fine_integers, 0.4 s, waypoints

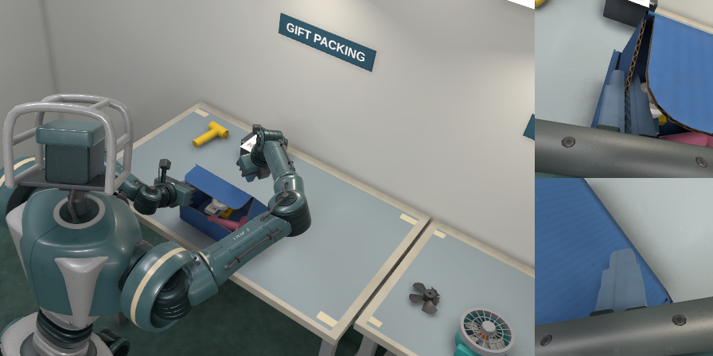R 594 -32 161, 17 37 -91, 90 -43 0, 0. L 500 98 123, 94 3 -34, 6 -100 7, 2. Base. Camera -525 -781 1312, 65 40 -65, 58 -81 9
59408,-3242,16104,-24234,-15301,-5173,0,50024,9820,12316,25540,1344,17905,220,0,0,0

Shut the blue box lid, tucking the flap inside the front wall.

58079,-734,13458,-23314,-16828,-3898,21,50082,9865,11825,25723,1368,17602,0,1,-1,0
